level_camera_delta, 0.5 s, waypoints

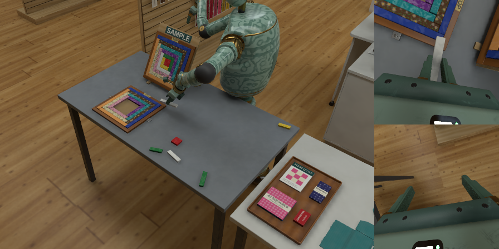R 51 1158 2435, -25 93 28, 69 -3 73, 110. L -96 1236 1565, -42 87 25, 52 1 85, 20. Base. Camera 1313, 0 67 74, 100 0 0

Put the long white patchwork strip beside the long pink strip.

R500500500 L393501534500432498491 B500500500
